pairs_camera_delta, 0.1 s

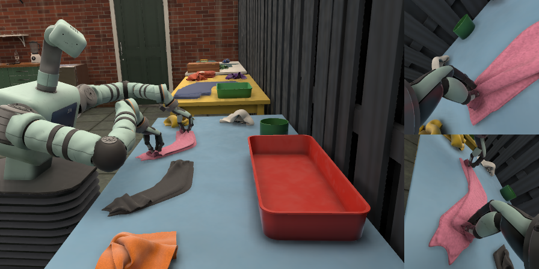R -183 64 1225, 4 96 29, 75 -22 62, 0, tips 11 36 103, 14 48 105, 3 46 104. L -76 -19 1487, 4 96 29, -99 8 -10, 0, tips 13 -35 103, 16 -48 105, 3 -47 104. Base. Camera 425, -4 -96 -29

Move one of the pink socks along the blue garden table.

R: position x=-1 y=+1 z=+1 rotation rx=-0.1 ry=-0.1 rz=+0.1 thumb thumb_x=+5 thumb_y=+17 thumb_z=-8 index index_x=+3 index_y=-14 index_z=-6 middle middle_x=+1 middle_y=-5 middle_z=-3 | L: position x=-1 y=+2 z=+1 rotation rx=+0.0 ry=-0.1 rz=+0.2 grip=-1 thumb thumb_x=+2 thumb_y=-19 thumb_z=-9 index index_x=+0 index_y=+15 index_z=-6 middle middle_x=+1 middle_y=+4 middle_z=-2 | base forward=+0 left=+0 turn_left=+0.0
